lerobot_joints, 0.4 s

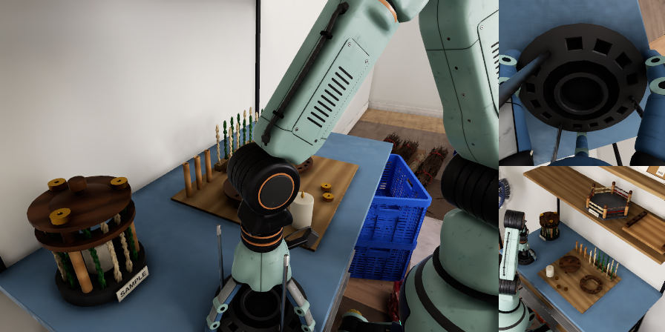R joints -44 13 125 -14 35 -62, 254 260 815, -1 -1 -100, -45 89 -1, 142, tips 0 -87 144, 75 43 144, -76 44 143. Torso joints 154. Base. Camera 103 558 1258, 44 -77 -47, -87 -50 0
{"j1.pos": -43.7, "j2.pos": 13.2, "j3.pos": 125.4, "j4.pos": -14.0, "j5.pos": 34.7, "j6.pos": -62.2, "grip.pos": 100, "thumb_x.pos": 0.0, "thumb_y.pos": -86.7, "thumb_z.pos": 144.0, "index_x.pos": 75.0, "index_y.pos": 43.1, "index_z.pos": 143.8, "middle_x.pos": -76.4, "middle_y.pos": 44.0, "middle_z.pos": 143.0, "t1.pos": 154.3, "forward.pos": 0.0, "left.pos": 0.0, "turn_left.pos": 0.0}

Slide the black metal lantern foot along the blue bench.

{"j1.pos": -43.7, "j2.pos": 13.2, "j3.pos": 125.4, "j4.pos": -14.0, "j5.pos": 34.7, "j6.pos": -62.2, "grip.pos": 97, "thumb_x.pos": 0.0, "thumb_y.pos": -73.5, "thumb_z.pos": 147.3, "index_x.pos": 55.5, "index_y.pos": 31.9, "index_z.pos": 150.0, "middle_x.pos": -55.0, "middle_y.pos": 30.7, "middle_z.pos": 150.2, "t1.pos": 154.3, "forward.pos": -0.1, "left.pos": 0.2, "turn_left.pos": 0.0}
